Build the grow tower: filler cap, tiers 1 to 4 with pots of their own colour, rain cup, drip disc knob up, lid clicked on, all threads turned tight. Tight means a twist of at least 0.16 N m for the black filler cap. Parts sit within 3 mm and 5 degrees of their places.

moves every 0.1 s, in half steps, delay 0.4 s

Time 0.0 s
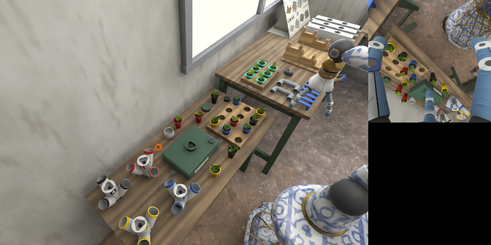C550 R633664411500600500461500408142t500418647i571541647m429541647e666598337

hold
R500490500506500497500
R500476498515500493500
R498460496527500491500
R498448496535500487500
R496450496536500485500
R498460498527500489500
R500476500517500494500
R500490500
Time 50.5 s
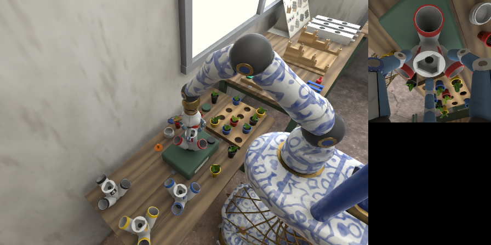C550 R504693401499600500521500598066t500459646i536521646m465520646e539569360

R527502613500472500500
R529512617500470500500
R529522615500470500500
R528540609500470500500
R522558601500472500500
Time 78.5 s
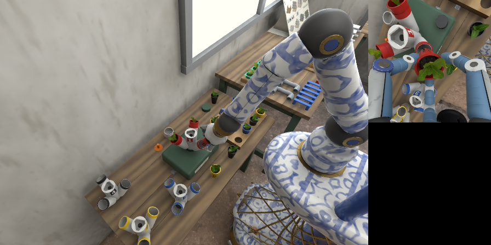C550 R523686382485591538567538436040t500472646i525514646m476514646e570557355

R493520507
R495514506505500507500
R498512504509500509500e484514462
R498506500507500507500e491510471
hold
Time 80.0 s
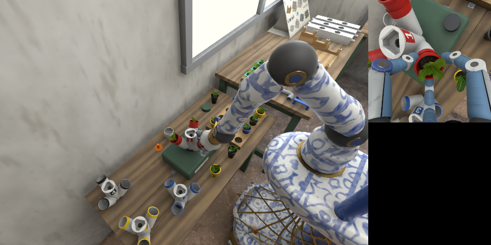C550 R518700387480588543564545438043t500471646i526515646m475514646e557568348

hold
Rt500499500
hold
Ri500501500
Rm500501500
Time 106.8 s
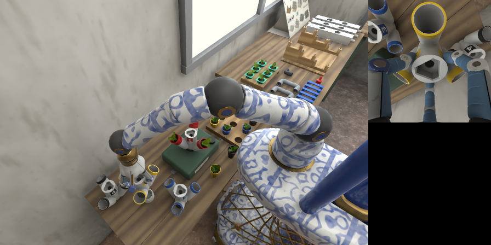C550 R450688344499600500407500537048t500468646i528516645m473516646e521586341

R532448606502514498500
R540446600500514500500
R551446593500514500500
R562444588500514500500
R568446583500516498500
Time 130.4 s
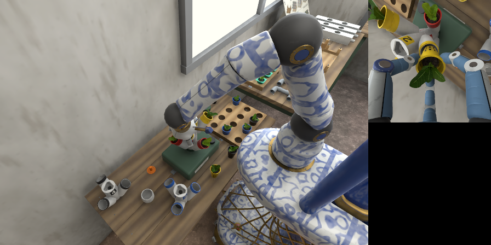C550 R499667377510590543434538435040t500473646i525514646m476515646e551554346

R502512504512500497500
hold
Ri488494495
hold
hold
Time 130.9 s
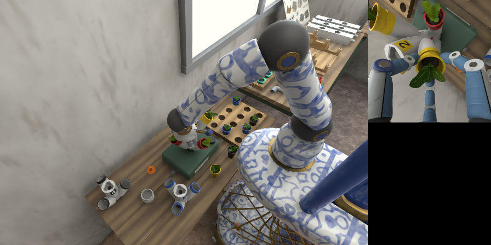C550 R499673380510588546435540436040t500473646i525514646m476515646e546557345

Rt500505499i491495497m507497498
Rt500502499i497498499m503499499
Rt500499500i501500500m500501500
Rt500499500i501501500m499501500
Rt500498500i501501500m498501500
Rt500498500i502501500m498501500
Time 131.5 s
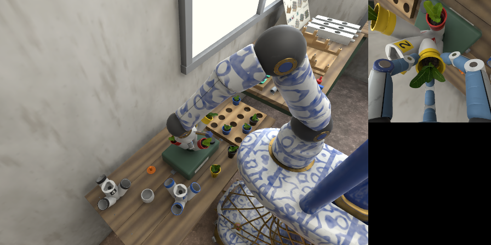C550 R499674381510587549435543438040t500473646i525514646m476515646e545558343

Rt500493500i504503500m495503500
Rm496502500
R500500500502500500500i503502500
hold
Rm499500500
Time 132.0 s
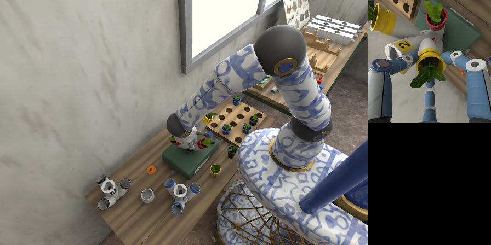C550 R499674381510587548435543437048t500469646i528516647m472517646e545558343

hold
hold
R499484492
R496470483
R496464478
R494464475t500497500i503501500m497501500
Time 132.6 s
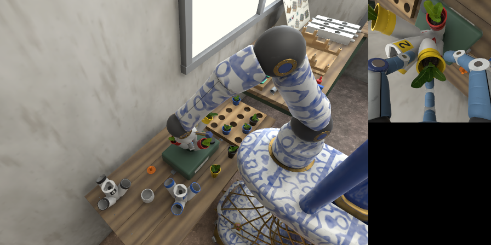C550 R499674381510586549435543438055t500464647i531518647m469518646e545558343

R495466471500506502500t500495500i505502500m495503500
R497472466499514506500i504502500
R501490452497526512500
R500506440496536518500
R503520432498544520500
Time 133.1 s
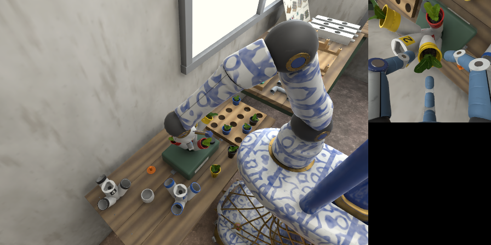C550 R498666375510587549434543438058t500463647i532519647m468518646e549555343

R505528430498548520500
R503530430498548520500
R503530430496548520500
R505530428496548520500
R505530430498548520500
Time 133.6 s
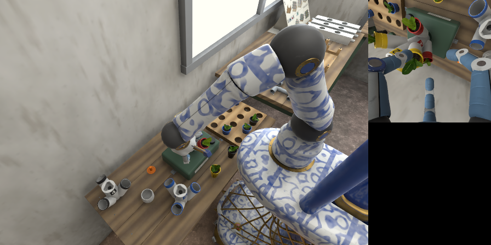C550 R498667360512589544413531462066t500459647i535520647m464521646e550555338

R505530432498548518500
R504528438498544516500e496518461
R503520452497534512500
R503512466497522508500
R502506484500512504500
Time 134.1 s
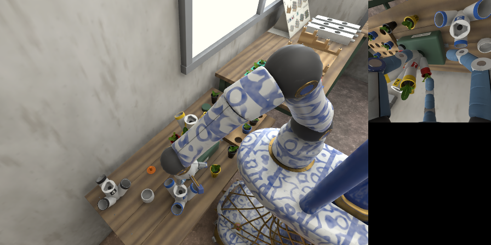C550 R499675340514592537401513505066t500459647i535520647m464521646e547560329

R500502496
hold
hold
B500499500
B500491500
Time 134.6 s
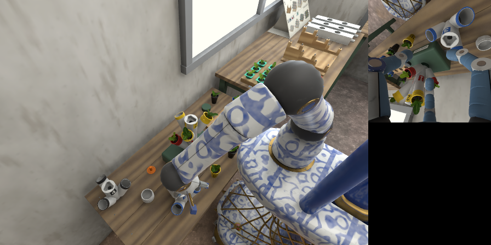C550 R500679331515593533404506528066t500459647i535520647m464521646e546563322

B500478501
B500468501
B501466501
B501474501
hold
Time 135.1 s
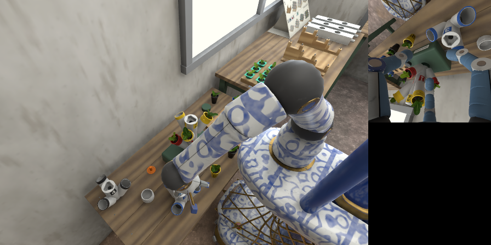C550 R501680332515593534404506528066t500459647i535520647m464521646e547563323

hold
hold
hold
hold
hold
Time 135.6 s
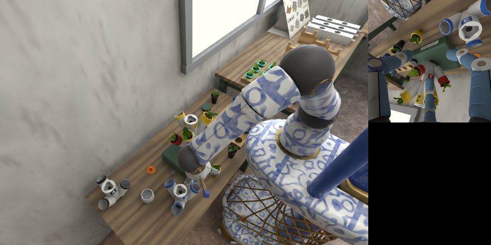C550 R510679342515593533404506527066t500459647i535520647m464521646e556563334

R502502502500502500500
R507508511500510504500
R514520519499520506500
R527532533499534510500
R534542543499546512500
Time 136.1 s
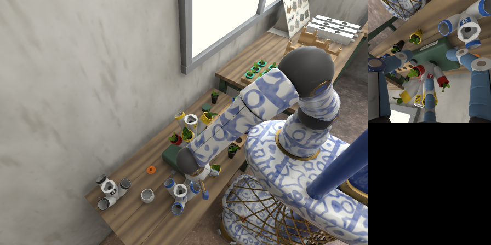C550 R509679341515593533404506527066t500459647i535520647m464521646e556563333

R537546550501550512500
R537550550501550512500
R539550550501552514500
R539548552501552512500
R537548552501552510500
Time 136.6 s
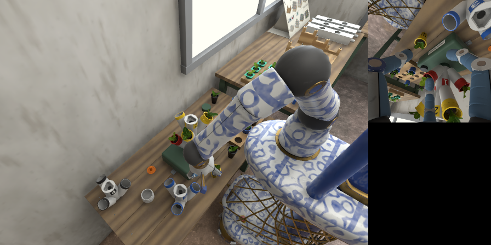C550 R516688349517594528416498554066t500459647i535520647m464521646e555563334

R536552548499552510500
R532556541499552510500
R527558535501548508500
R516548522502538504500
R505534507500524504500
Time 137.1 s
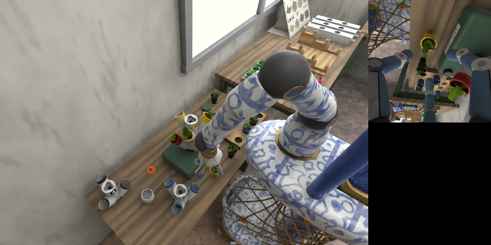C550 R526702363518596521452490587066t500459647i535520647m464521646e549567337

R502518500500512502500
hold
hold
hold
R500518498
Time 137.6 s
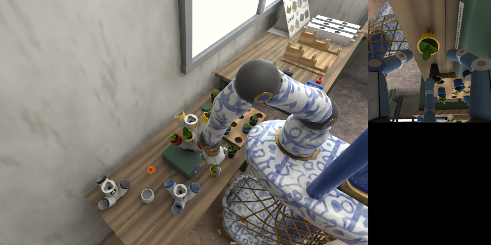C550 R531714369519597515486488598066t500459647i535520647m464521646e539576343

R500538496t500503500i498499500m502499500
R498550496t500502500i497498500m503498500
R500550498t500506499i492496498m507496499
R500546500500500502500t500501500i499500500m501500500
R500536500m500500501
R500520500m498501501
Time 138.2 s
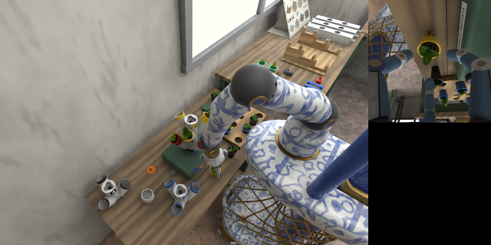C550 R531718368520597515486488598065t500460647i535520647m465521646e536580343

hold
hold
Rt500503500i498498500m503498500
Rt500505500i496497500m505497500
Ri496497500
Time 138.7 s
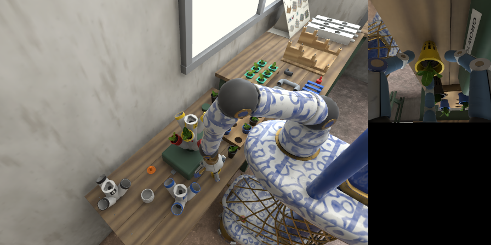C550 R531729368519597515486488598059t500463646i533519647m467519647e530589344

Rt500505500i495498500m505497500
Rt500505500i495498500m505497500
Rt500505500i496498500m505497500
Rt500505500i496497500m505497500
Rt500501500i498498499m503498499
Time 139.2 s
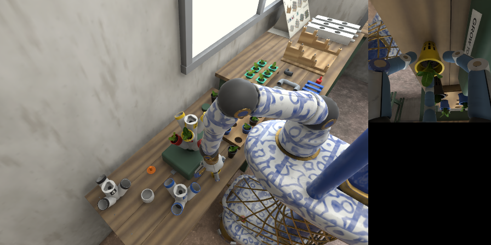C550 R531729368519597515486488598049t500468646i529516647m472516647e530589344

Rt500504498i493496497m506496497
Rt500507497i489494496m510494495
Rt500509497i489494496m511494496
Ri489494496
hold
hold
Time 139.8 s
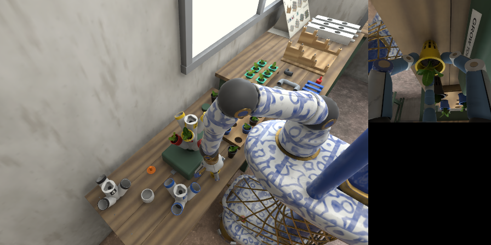C550 R531729368519597515486488598041t500471647i526515647m476514647e530589344

R500476500
R500452500
R500438500498498500500
R502430500496494498500
R500412502492480495500
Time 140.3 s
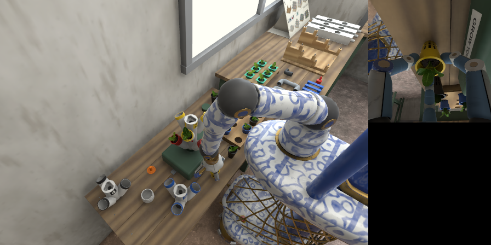C550 R531729368519597515486488598040t500472646i525514646m477513646e530589344

R500394502486464495500
R502384502484456494500
R500378502482454494500
R498376502482454494500
R495376506482454494500
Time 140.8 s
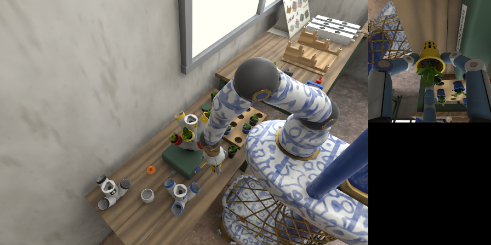C550 R531711368519597513479491597040t500472646i525514646m477513646e540573345

R486378517480452494500
R473384530480452496500
R453398550482452496500
R437418566482452498500
R424444579482452498500
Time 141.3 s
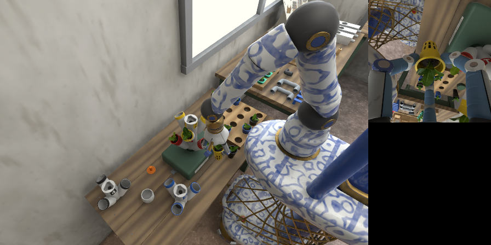C550 R531678368518598505441507580040t500472646i525514646m477513646e566551356

R417466588482452500500
R413484592480452502500
R413496594480452504500
R410502596481452506500i489493496m510496496
R411504594481454506500e422574563
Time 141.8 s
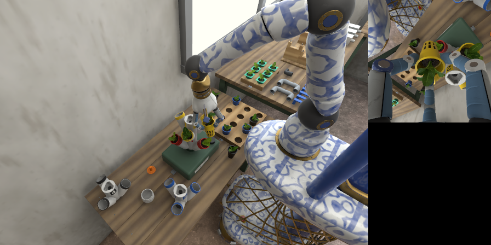C550 R518654382520598496412519544040t500472646i525514646m477513646e571548365

R415508590481456506500
R422514583483458508500
R448528557487466509500
R475536528491476507500
R491526509
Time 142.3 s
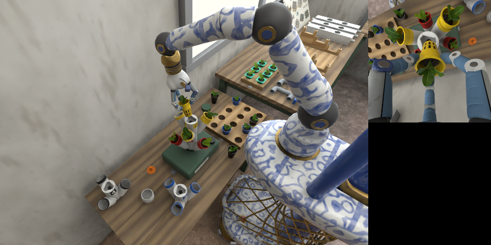C550 R495651407520597486402520498040t500472646i525514646m477514646e550563380

hold
Rm508495497
hold
R500502498
R507518493
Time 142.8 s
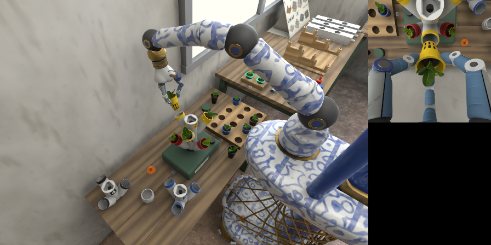C550 R483657420520596481405514470040t500472646i525514646m477514646e540580393

R513536485498500502500
R516546483
R518548484
R515540485
R513532489
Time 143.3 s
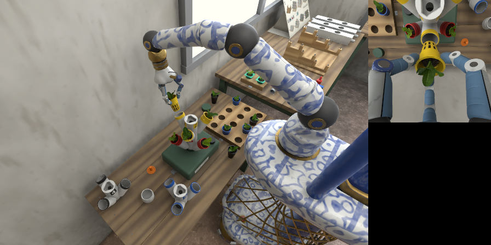C550 R483659420520596481405514471040t500472646i525514646m477513646e540579392

R509524493498500500500
R507518495496500498500
R504514496495500493500
R502512496493500491500
R502506498495500493500
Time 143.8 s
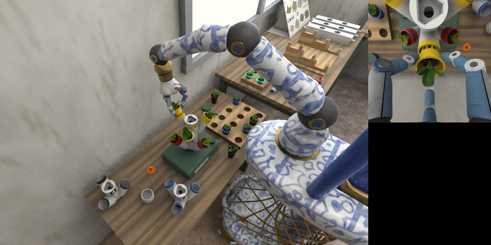C550 R488671415519596480405513471040t500472646i525514646m477513646e540578391

hold
hold
R500500500
Rt500506498i491495497m506497498
Rt500502499i497498499m502499499
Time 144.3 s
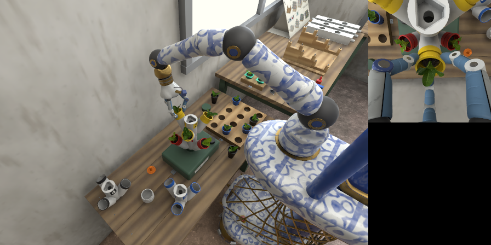C550 R489674414524594476406516470039t500472646i525514646m477513646e538581393

Rt500499500i501500500m499500500
Rt500499500i501501500m499501500
Rt500498500i502501500m499501500
Rt500498500i502501500m498501500
Rt500495500i504503500m495503500
Rt500495500i503502500m495503500
Rm496503500
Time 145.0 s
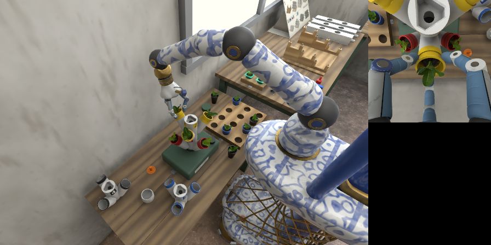C550 R489674414524594476406516470043t500471646i527515647m475514646e538581393

Rt500498500
hold
Rm499500500
hold
hold
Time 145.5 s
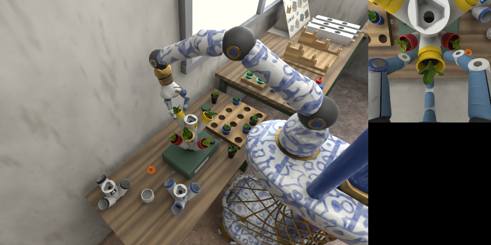C550 R489674414524594476406516470054t500465646i531518647m470518646e538581393

R493484505
R487468511
R487462513
R487460511t500497500i503502500m497502500
R486456503500496502500t500491500i508505500m493504500
R487456489500492504500t500490500i510506500m491505500
R496460453499484508500i507504500
R504466418499476510500
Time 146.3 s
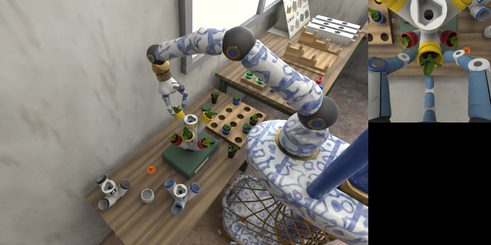C550 R487669416524594476406516470055t500464646i531518647m469518646e538582394

R510468394501470512500
R511470385501468514500t500499500
R511474383501468514500e538444437
R512482381501466512500
R511498383501466512500
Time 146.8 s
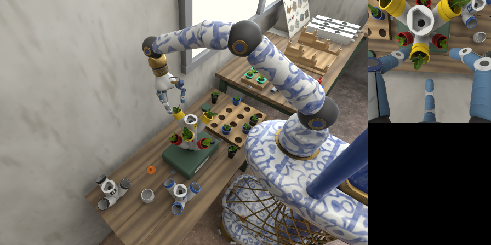C550 R484658407521595478409511459076t500454646i540523647m460523646e542574388

R511516385503466512500
R510540393503466512500
R507562402503468510500
R508582418503468510500
R507596430503466510500
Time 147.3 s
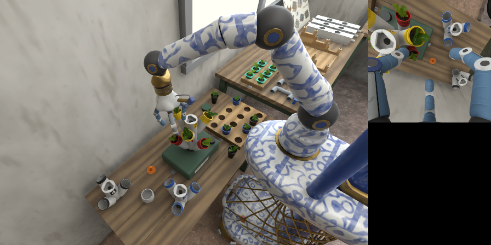C550 R487653376514598486426501433077t500453646i540523647m460523646e552560372

R506600440505466511500
R505604446505466511500
R507604452505466511500
R506600460505470509500
R503578474503478506500
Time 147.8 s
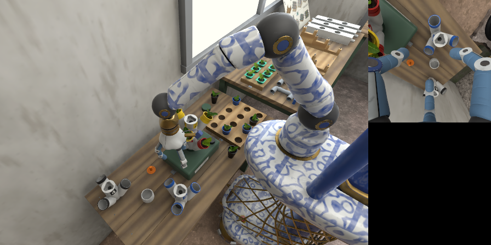C550 R489672351508599493451498413077t500453646i540523647m460523646e549561363

R501554490503484506500
R502526500502492504500
hold
R500500502500500500500
hold
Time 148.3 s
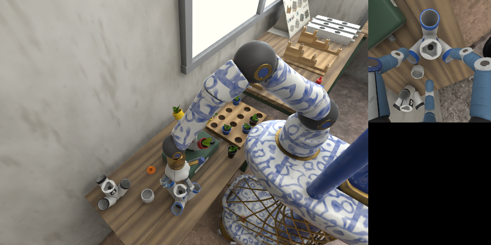C550 R490698339502600499477499403077t500453646i540523647m460523646e539573355

R500504500
R500522498500502500500
R498542498t500503500i498499500m502499500
R496556498500502500500t500504500i495497500m505497500e478538482
R498558498t500513498i484491497m516491497e476540482
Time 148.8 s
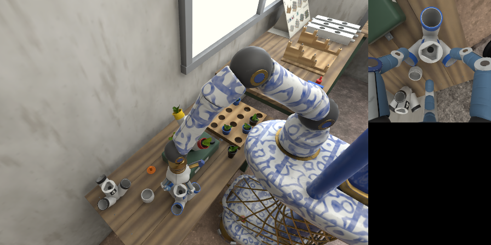C550 R490701339500600500481500402077t500453646i540523647m460523646e537574354

R500550498t500502500i497498500m503499500e479536490
R500540500i503502501m497502501
R500522500t500495501i507504501
hold
hold
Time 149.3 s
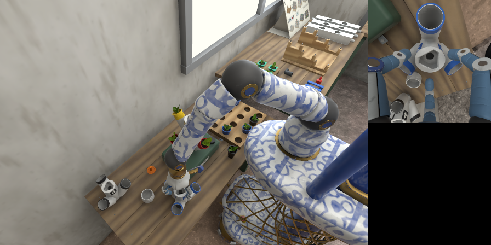C550 R489713338501600500480500402064t500459646i534520646m466520646e532582351

R500500500t500503500i497498500m503498500
Rt500505500i496497500m504497500
Rt500505500i496497500m504497500
Rt500505500i495497500m505497500
Rt500505500i495498500m505498500
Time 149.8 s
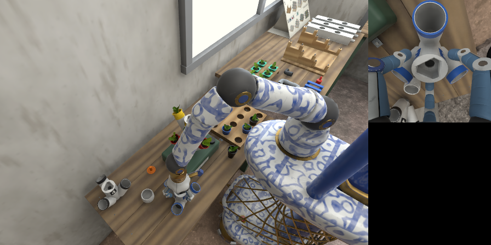C550 R489718338500600500479500402069t500457647i537522647m463521647e530586350

Rt500505500i495498500m505498500
Rt500499500i500500499m505497500
Rt500505499i494496498m506496498
Rt500516495i480488492m519489492
Rt500527490i469482485m529483485
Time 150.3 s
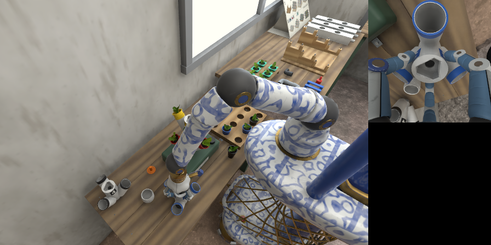C550 R489718338500600500479500402055t500464647i531518647m470518647e530586350

Rt500528488i466480482m532482482
Rt500526489i468481484m531482483
R502502500t500523491i472483486m527485486
Rt500522491i473483487m526486487
hold
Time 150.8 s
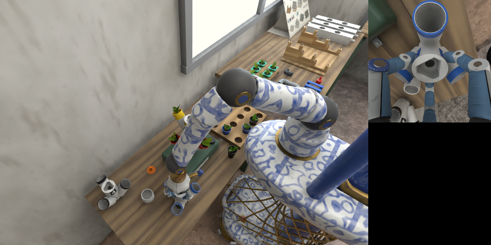C550 R489718338500600500479500402049t500467646i529517646m473515646e530586350

R502498500
R502480500
R500458500500502500500
R500440502500504500500
R500428504500508500500
R501410506500518500500
R501394508500530500500
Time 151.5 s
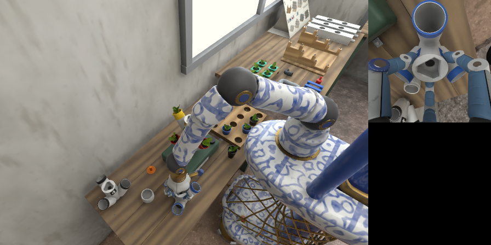C550 R489717338500600500479500402048t500468646i529517646m474515646e531585351

R503386512500534498500
R502380516500536498500
R502382524500538500500
R499384534500538500500
R495390548500536498500
